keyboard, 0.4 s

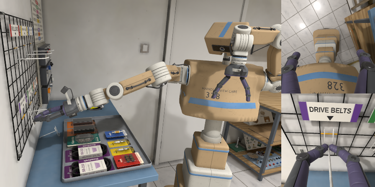R -364 316 669, -90 30 -33, -35 0 94, 0, tips 0 -7 146, 0 9 147. L 417 227 815, 0 100 0, -100 0 9, 126, tips 0 75 146, 0 -74 147. Base. Camera 566, 2 28 96, 100 -7 0

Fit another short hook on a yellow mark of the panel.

R> a1 r1
